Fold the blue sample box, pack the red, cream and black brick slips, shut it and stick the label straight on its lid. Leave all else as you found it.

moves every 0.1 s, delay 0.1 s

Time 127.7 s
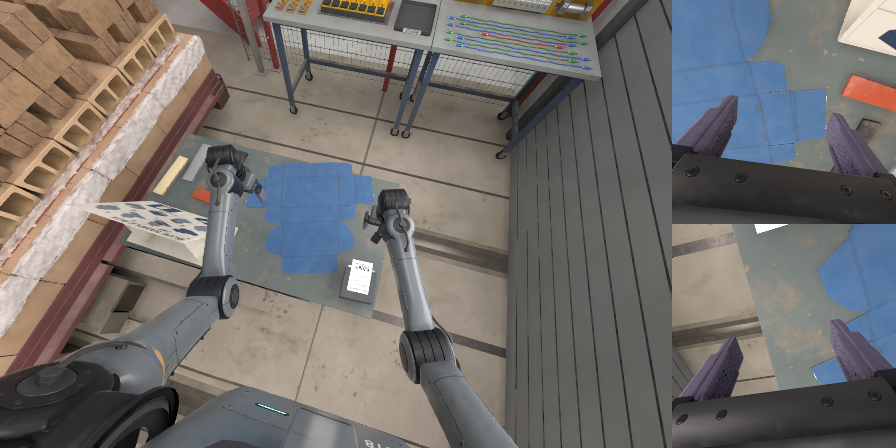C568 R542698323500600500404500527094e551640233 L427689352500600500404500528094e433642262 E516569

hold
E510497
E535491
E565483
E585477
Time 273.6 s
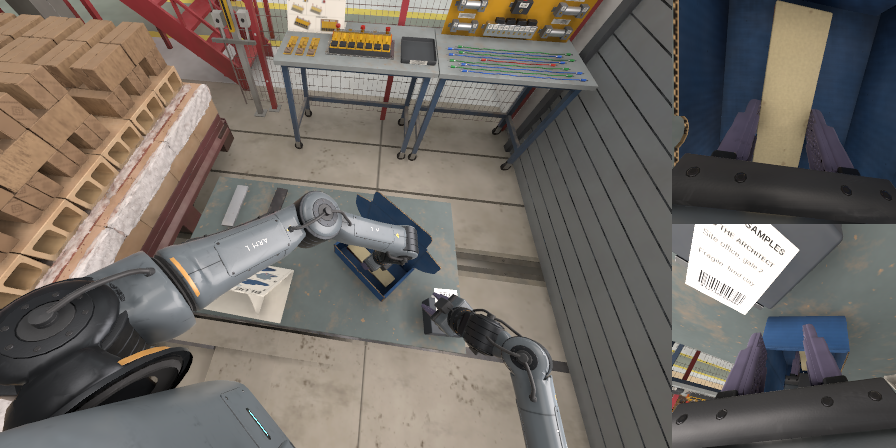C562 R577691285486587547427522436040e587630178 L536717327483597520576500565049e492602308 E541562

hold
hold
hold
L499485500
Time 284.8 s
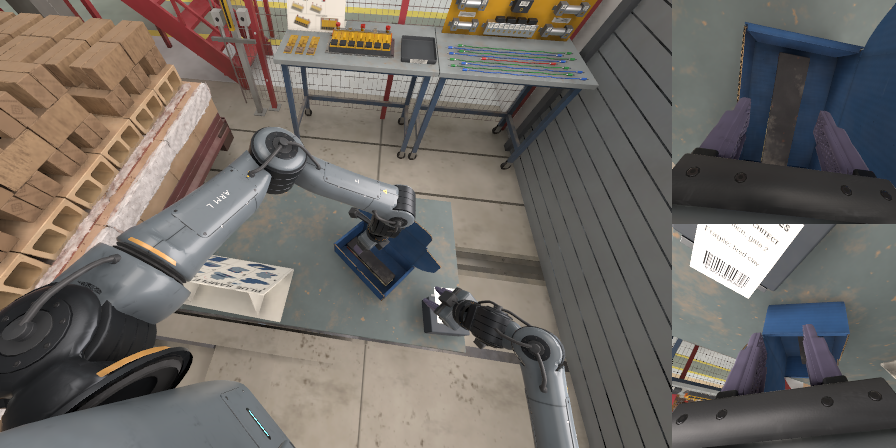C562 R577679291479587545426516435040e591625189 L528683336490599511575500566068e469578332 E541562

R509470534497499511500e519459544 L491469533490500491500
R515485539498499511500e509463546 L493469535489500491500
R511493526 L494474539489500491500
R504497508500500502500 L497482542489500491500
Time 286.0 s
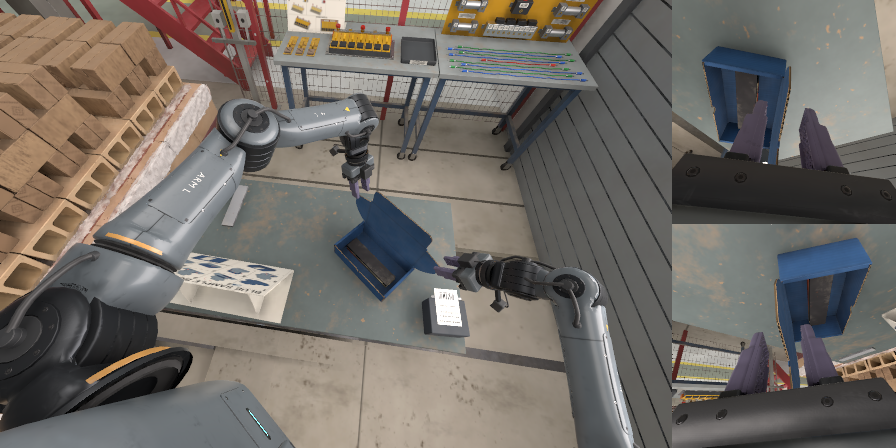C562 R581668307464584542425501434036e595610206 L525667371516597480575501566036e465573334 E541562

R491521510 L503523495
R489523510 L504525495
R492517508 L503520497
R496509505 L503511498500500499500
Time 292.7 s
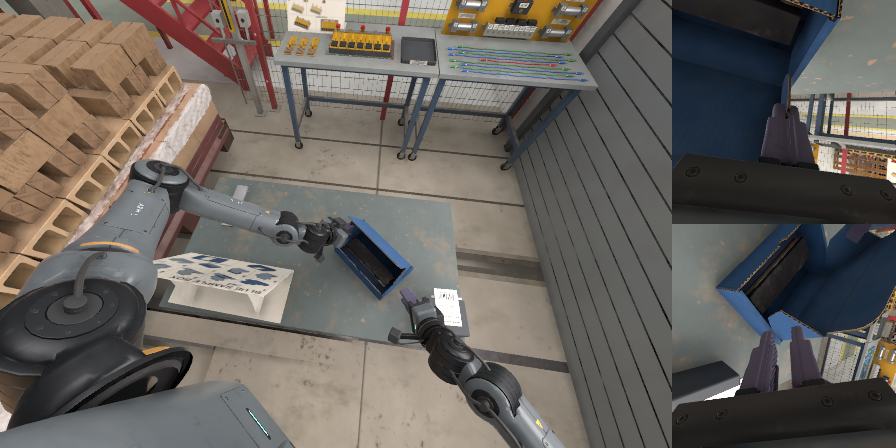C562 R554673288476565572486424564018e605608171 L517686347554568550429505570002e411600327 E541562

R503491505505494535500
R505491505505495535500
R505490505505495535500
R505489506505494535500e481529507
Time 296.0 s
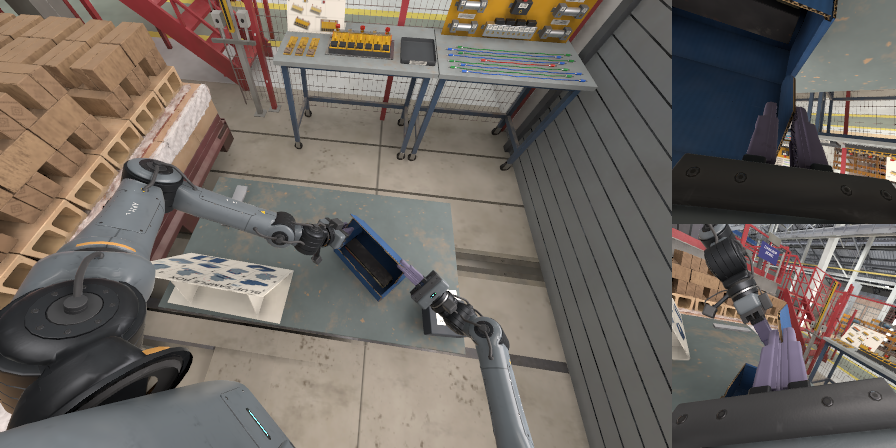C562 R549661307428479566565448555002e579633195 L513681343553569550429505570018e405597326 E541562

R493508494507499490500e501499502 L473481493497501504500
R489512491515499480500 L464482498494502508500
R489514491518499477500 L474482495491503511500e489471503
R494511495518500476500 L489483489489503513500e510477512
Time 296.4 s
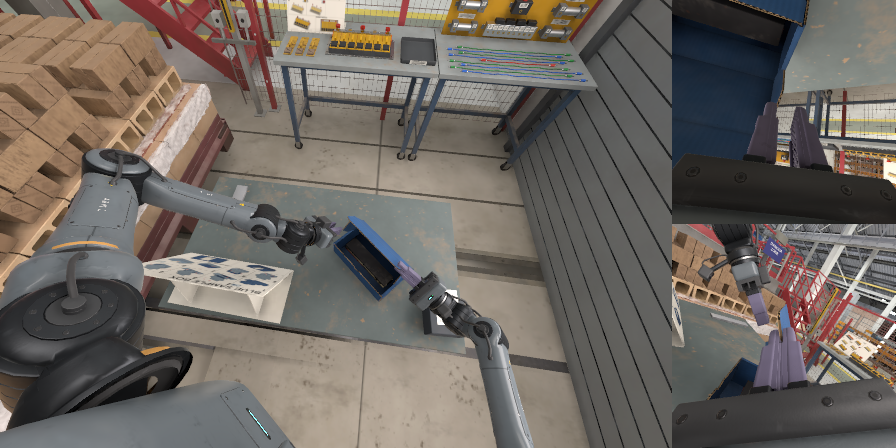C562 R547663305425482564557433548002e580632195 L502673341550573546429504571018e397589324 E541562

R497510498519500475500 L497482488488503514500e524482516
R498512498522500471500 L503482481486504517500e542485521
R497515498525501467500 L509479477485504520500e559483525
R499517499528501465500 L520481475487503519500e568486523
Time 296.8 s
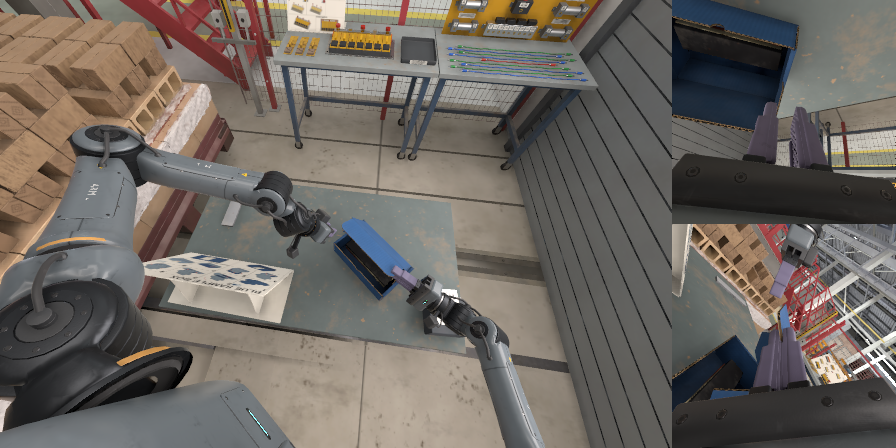C562 R544669303419493559521404518002e586627196 L501665332532591525434502575018e412578334 E541562

R501517501528501464500 L529489473490502514500e571489515
R503516502526501467500 L536498472494501508500e567491508
R504514503523501471500 L540504474e560493503
R504511503517501479500 L538511478e553493499
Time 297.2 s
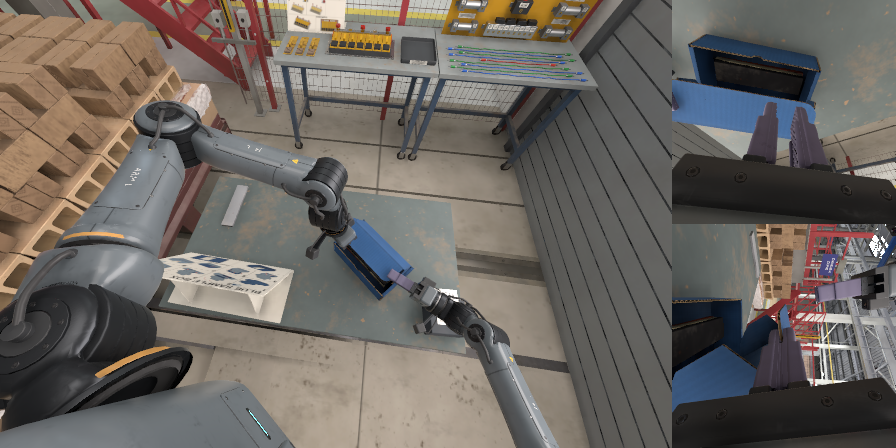C562 R544675303420509559472407476002e590623195 L514661321516598513436500577018e440575338 E541562

R504507502509501487500 L533517482e544500496
R502499501498501501500 L521520490
R499492498486501516500 L510522498500500500500
R496488497476501528500 L502516501
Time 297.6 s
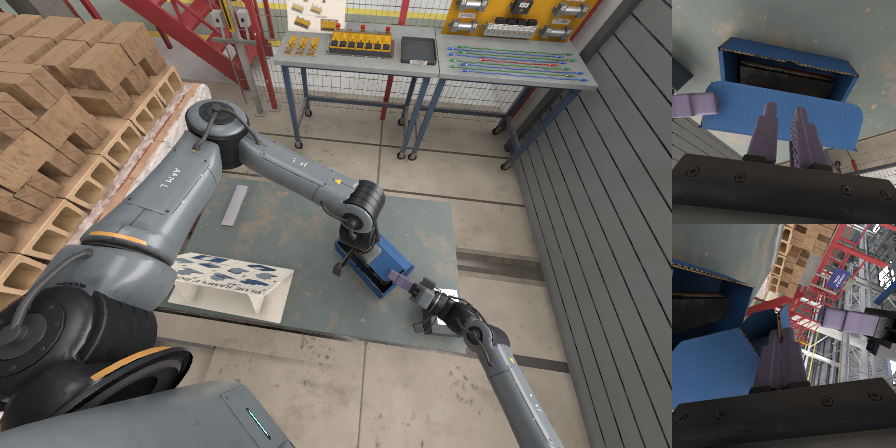C562 R545676304421512561465411471002e590623195 L526668315516598513436500577018e453577336 E541562

R496486497472500532500 L500506500
R498490499480500523500
R499496499
hold
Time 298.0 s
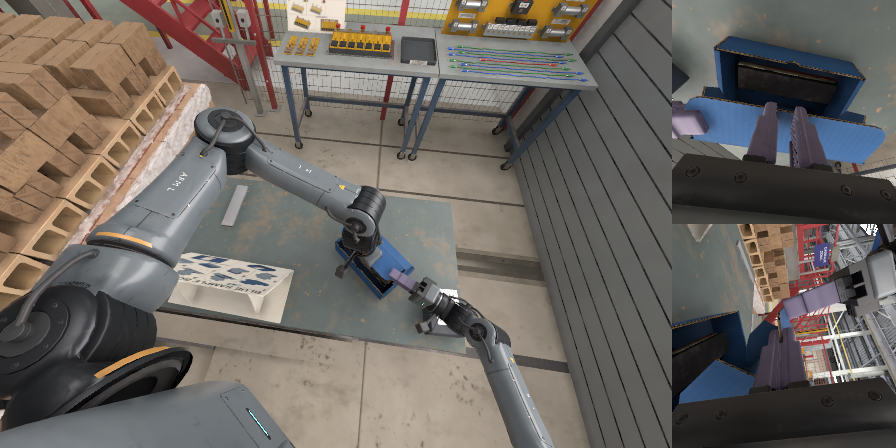C562 R544672303419500559501400501002e587626195 L526671315516598513436500577018e453578336 E541562

hold
R499499500499500500516
hold
hold
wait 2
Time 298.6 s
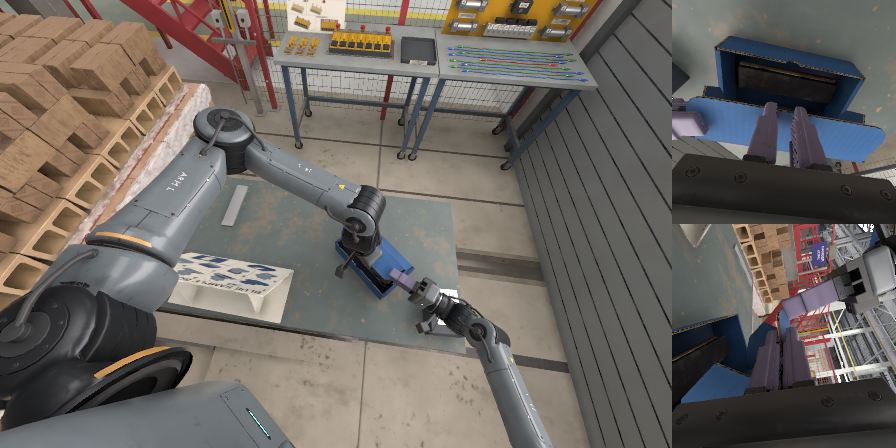C562 R544671303419500559501400502018e587626195 L526671315516598513436500577018e453578336 E541562

hold
R502500498
R505500494
R510501488
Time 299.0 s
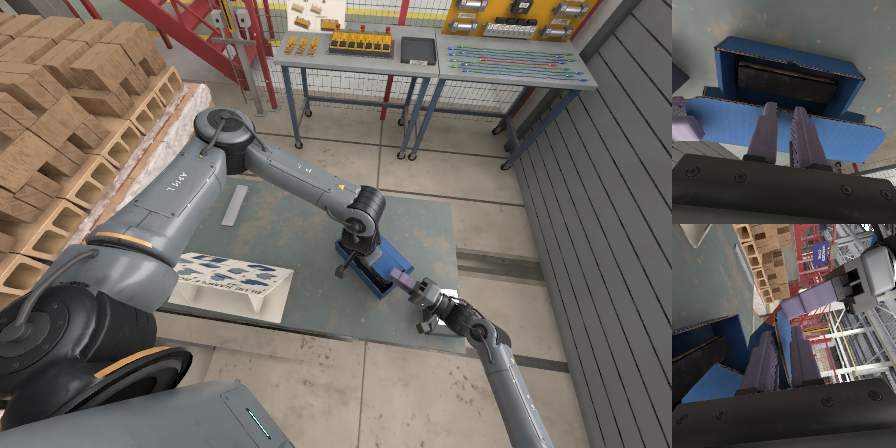C562 R545671302419501559501400502018e588626194 L526671315516598513436500577018e453578336 E541562

R515501482
R522501482502497494500
R533502492507491479500
R539504505511486466500
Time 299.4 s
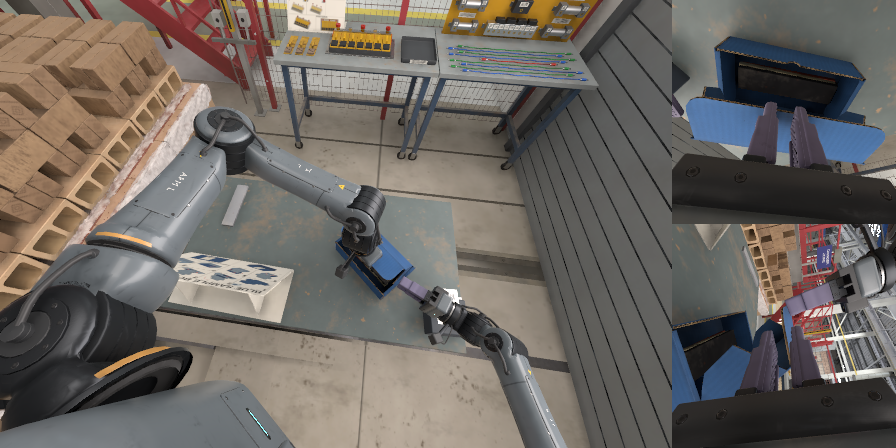C562 R552672295418506556493400500018e591624190 L526671315516598513436500577018e453578336 E541562

R535506515512484461500
R526510521511484460500
R519513527511484460500
R515514531512484460500e495462541
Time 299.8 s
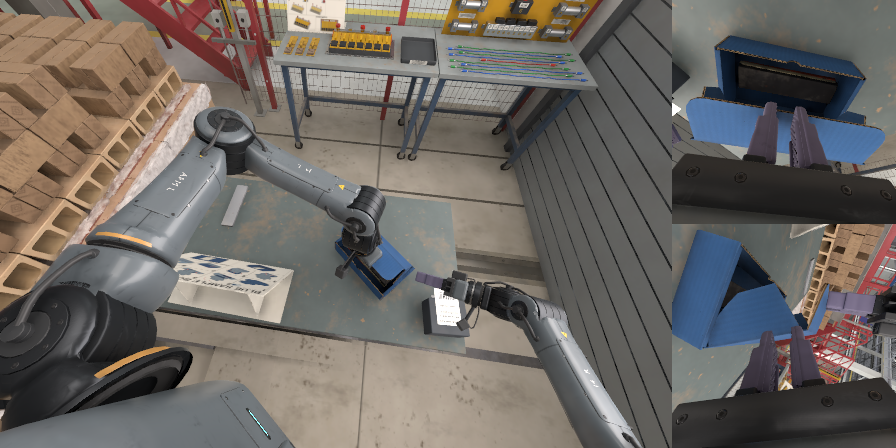C562 R567676304423550540438427472018e598600211 L526671315516598513436500577018e453578336 E541562

R512514534512484460500e489468537
R505513536511485461500e484475535
R491513539510487465500
R480512542509488470500
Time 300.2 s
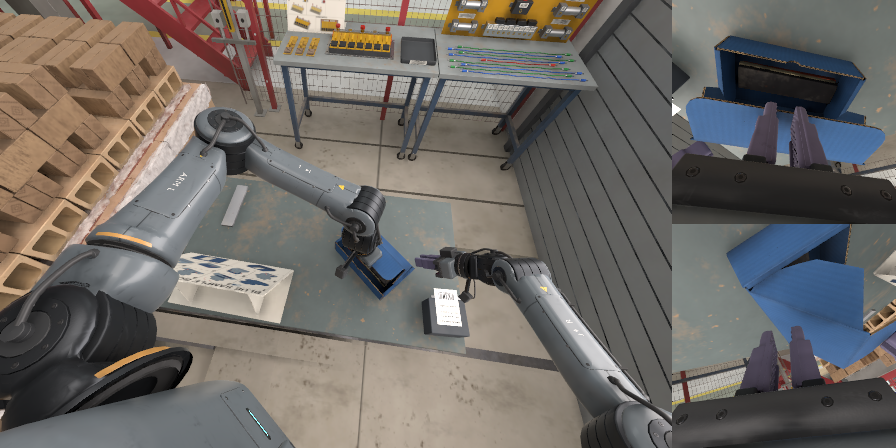C562 R569682320453580537419477445018e592589227 L526671315516598513436500577018e453578336 E541562

R472511541508490475500
R471509533506493481500
R478509513503497490500
R486509497
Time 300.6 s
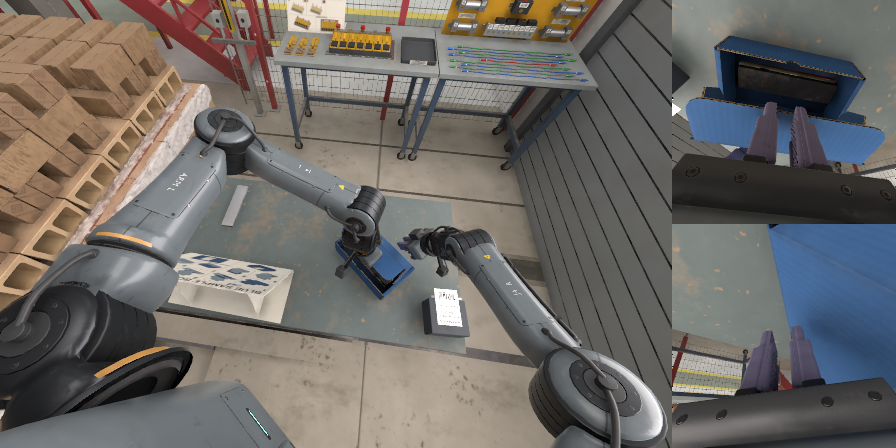C562 R559686333471587540424504435018e580588238 L526671315516598513436500577018e453578336 E541562

R491508492
R493505495
hold
hold
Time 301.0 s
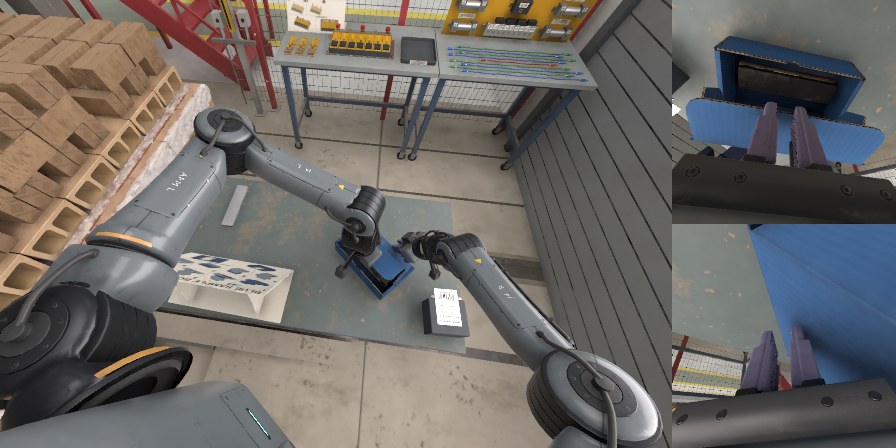C562 R556688331473587540423506436018e580590237 L526671315516598513436500577018e453578336 E541562

R497503497500501501500 L500510500502500498500
R496504496 L500519500504501496500
R496505495 L499521500505501494500
R496505496 L500520501506500493500
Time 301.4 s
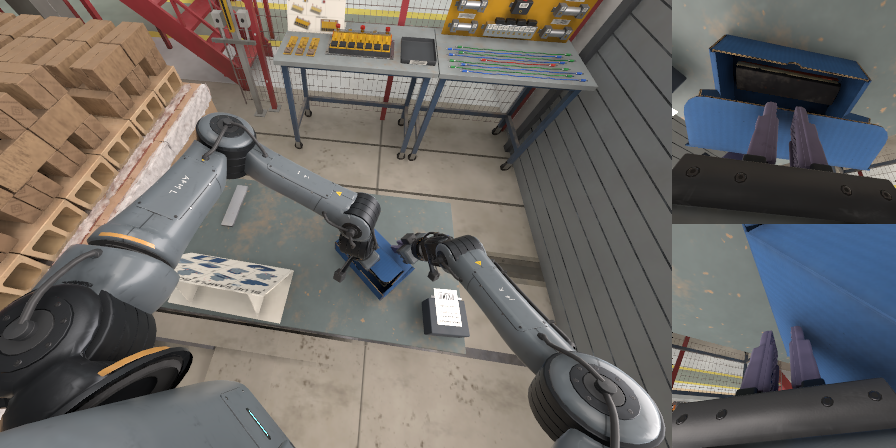C562 R556689330473587541423506437017e581590236 L526677315522596518437500577018e451582336 E541562

R496505496 L501520501506500493500
R496505496 L502520501506500493500
R495507495 L500525500505500494500e494514497
R493510493 L498530499503500496500e496514497
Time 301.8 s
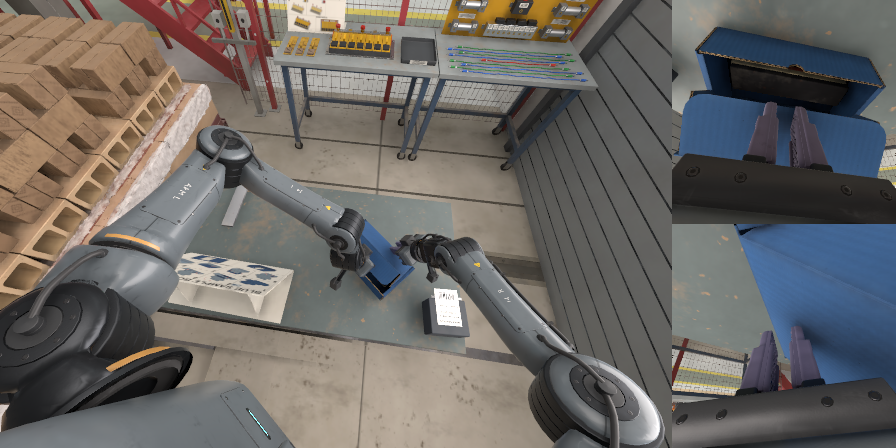C562 R555690330472587541423505437018e581591236 L526685315530592525437500577018e449587335 E541562

R493510494 L498527499
R495510495 L499522499499500501500
R496509495499500500500 L500518500498500503500
R496509496 L500516499496500504500
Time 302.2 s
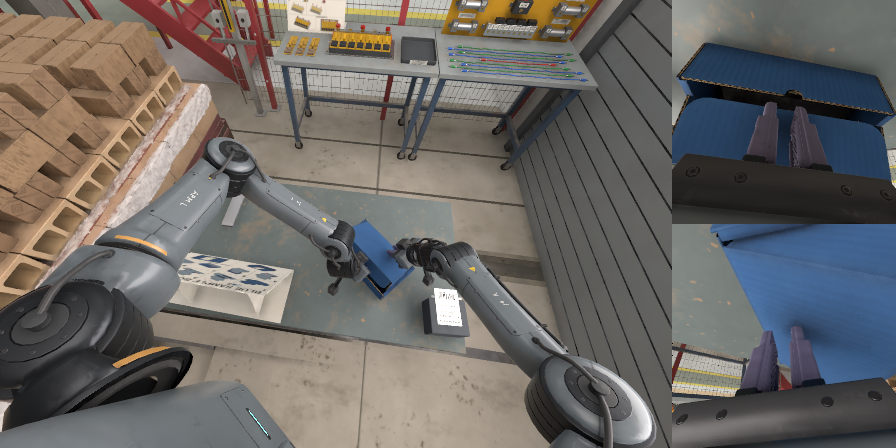C562 R552693328473587541423505437017e581593235 L525698314530592525437499577018e449594333 E541562

R496509496e497502502 L499515498494500506500
R496509496 L498513497494500507500
L500507498496500505500
R498504498 L501502499
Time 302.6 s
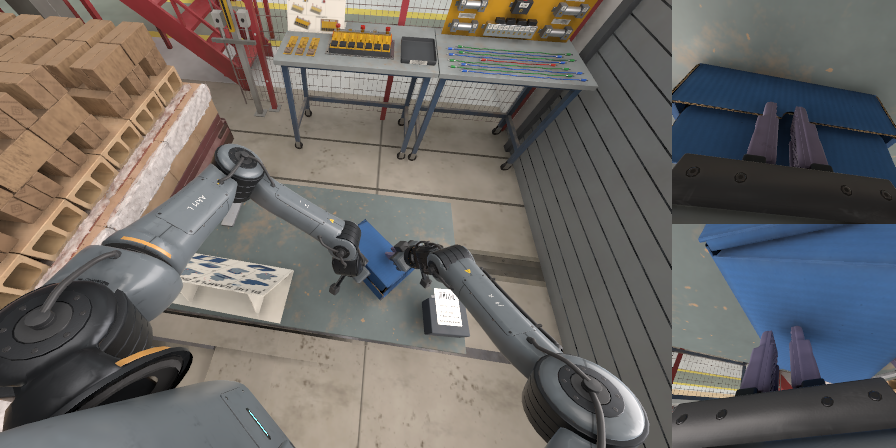C562 R552695327473587541423505437017e580593236 L524703313522596518437500578018e452596332 E541562

hold
hold
hold
R498505497
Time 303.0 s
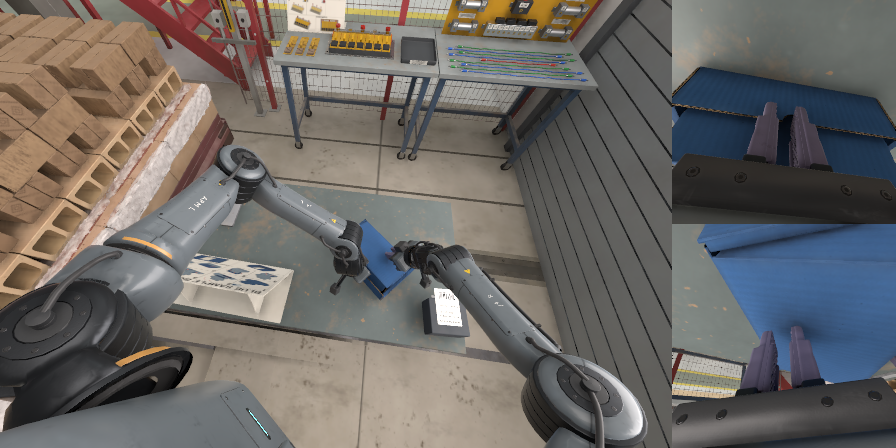C562 R552696327473587541423505437018e580593236 L524703313521596517437500578018e453596332 E541562

R498506497 L499497500
R498508496 L485488494e488491505
R498510496 L471476490e477484508
R498512496 L468467499499500501500e469478510
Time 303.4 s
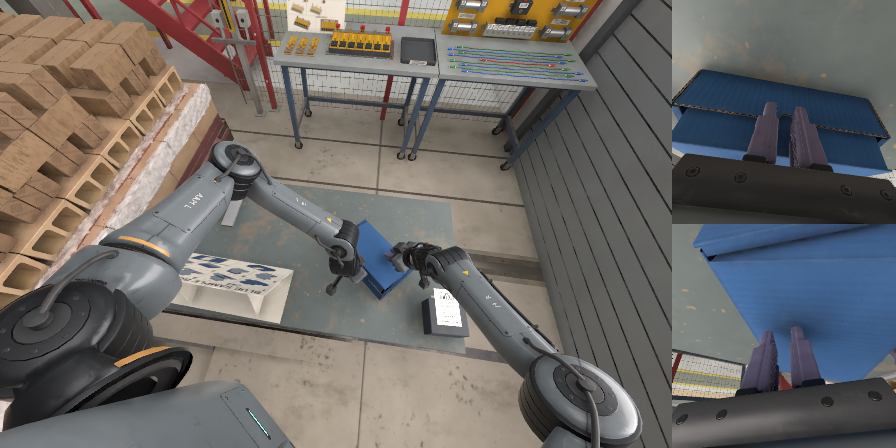C562 R551698327472587541423505437018e579595236 L517698311521596518437500577018e447592334 E541562

R498512497 L474464512e468475509
R499510498 L486475512499500501500
R499508498
R500506498
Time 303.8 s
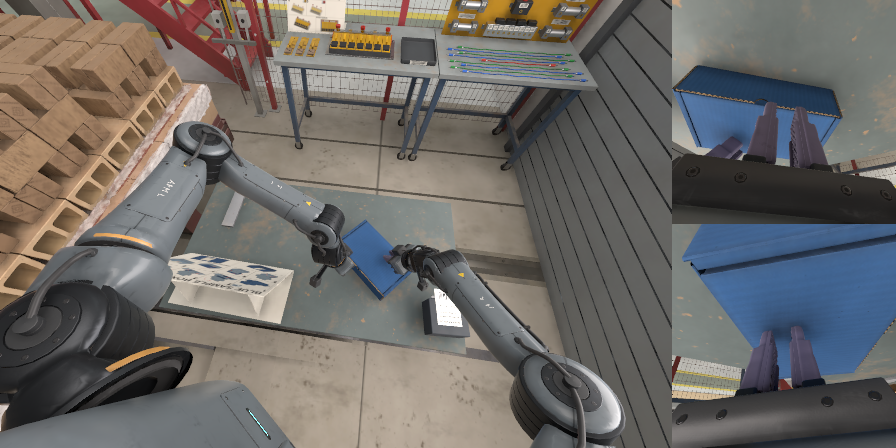C562 R551701326473587541423505437018e578597236 L510687315520596516437500577018e438586336 E541562

R500505498
R500501498
R499498498 L499500499
hold
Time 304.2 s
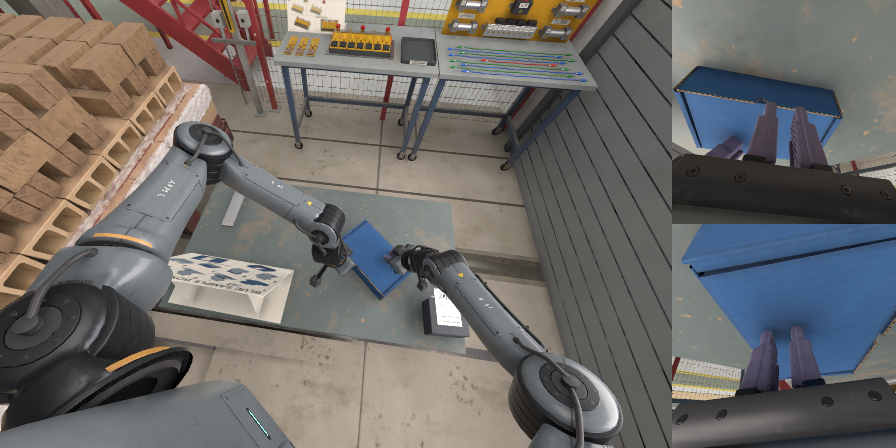C562 R551701326473587540423505437018e578597236 L510688315520597516437500577018e438585336 E541562

R500498500
L500500501
hold
R500496500500500500532
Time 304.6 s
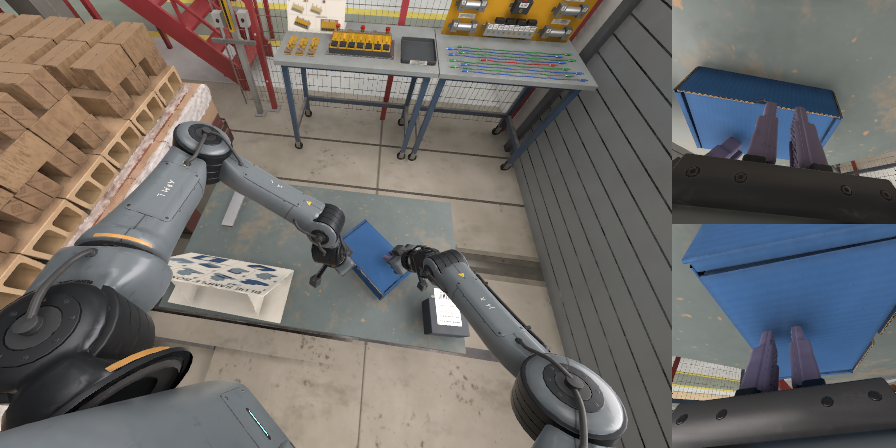C562 R551701326473587540423505437018e578597236 L510687315520597516437500578018e438585336 E541562

R502475497
R507456490
R518464473500500498500e538469476
R525484455500500497500e540477465
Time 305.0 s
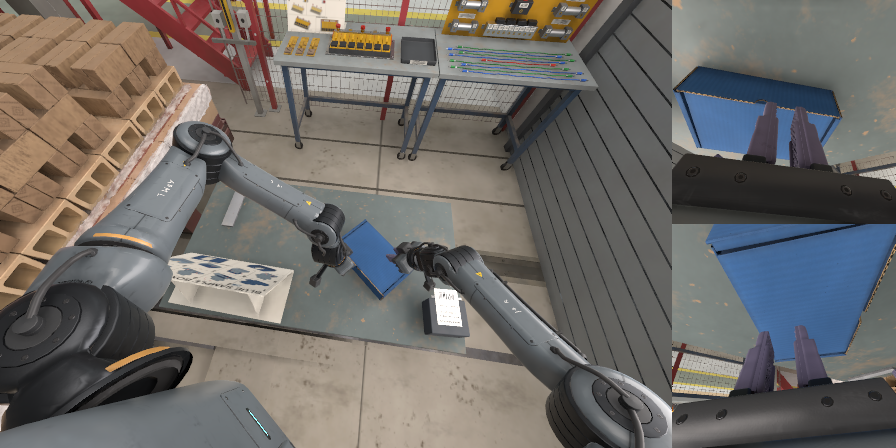C562 R554687320474587541423506437039e590587230 L510687315520597516437500578018e438585336 E541562

R529496446500499497500e538484459
R530500446501499496500
R530501447501499496500
R530502447500499497500
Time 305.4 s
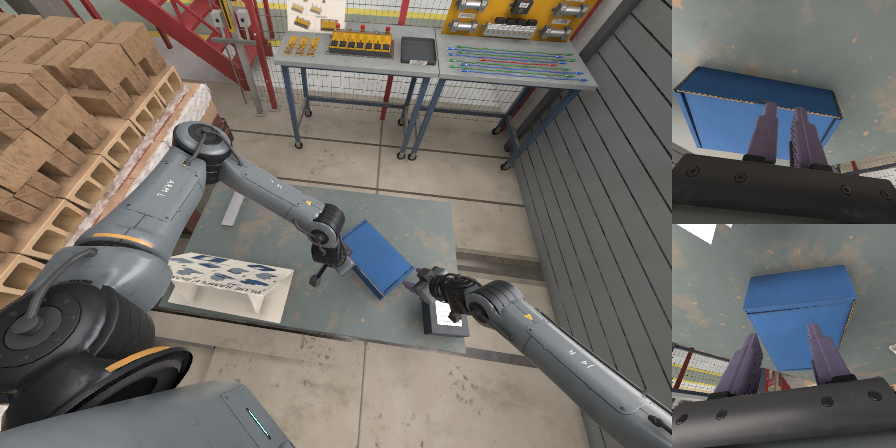C562 R566686299478588542424511436050e602582215 L510687315520597516437500578018e438585336 E541562

R531502447500499497500e521489453
R530501447500499497500e517491453
R530501447500499496500e514499444
R530502447501499496500e510500443
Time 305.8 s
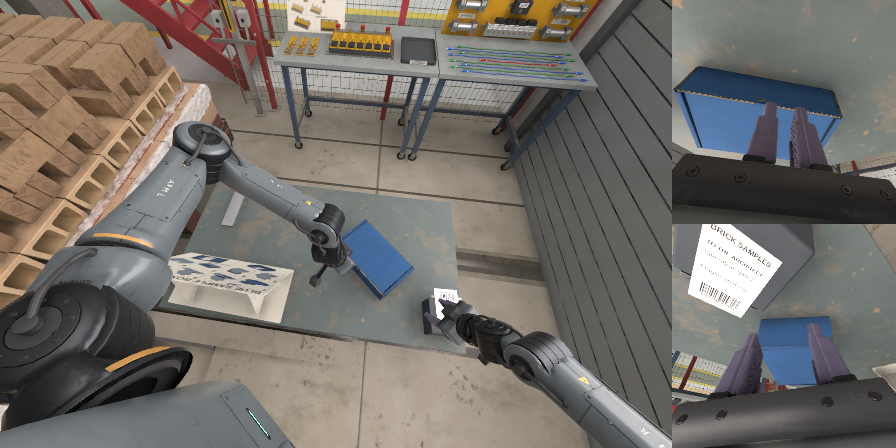C562 R581686273483589542425516435050e613579187 L510687315520597516437500578018e438585336 E541562

R530502447501499497500e505502440
R531501448500500497500
R530502447500500496500
R530501448501499496500
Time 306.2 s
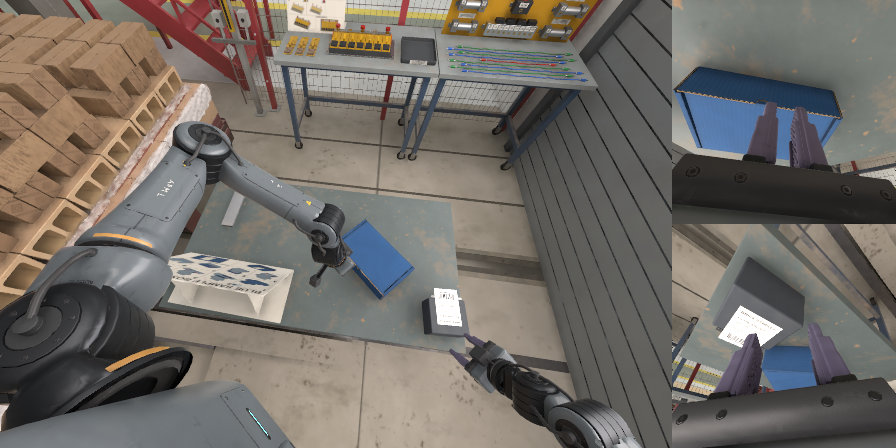C562 R593687252487590542427520435050e614578167 L510687315520597516437500578018e438585336 E541562

R530501447501499497500e488498444
R531501447500500497500e485497447
R530502446500500496500e484494455
R528501451501499496500
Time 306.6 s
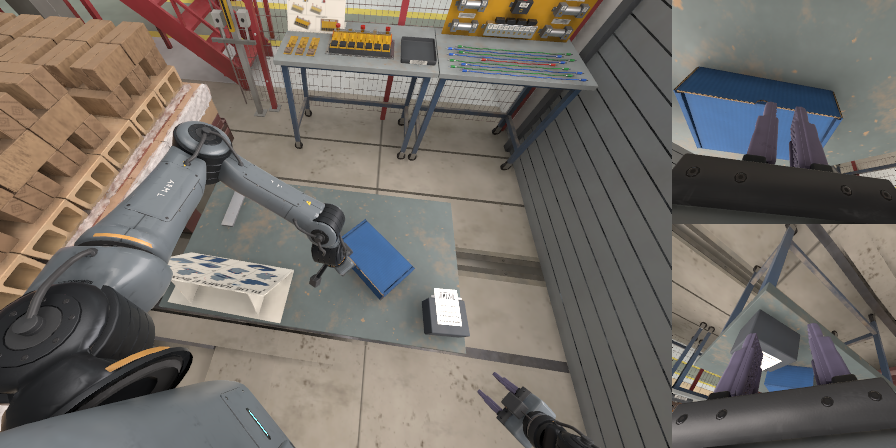C562 R608687225493590543429526435050e608576138 L510687315520597516437500578018e438585336 E541562

R517501470
R505501490
hold
hold
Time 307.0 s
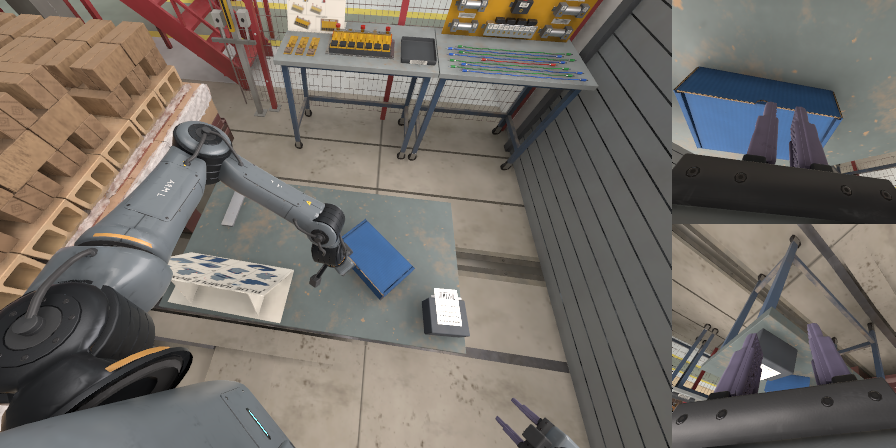C562 R612688218494590544430527434050e605574132 L510687315520597516437500578018e438585336 E541562

B500499499
B504494489
B512486472
B518477455
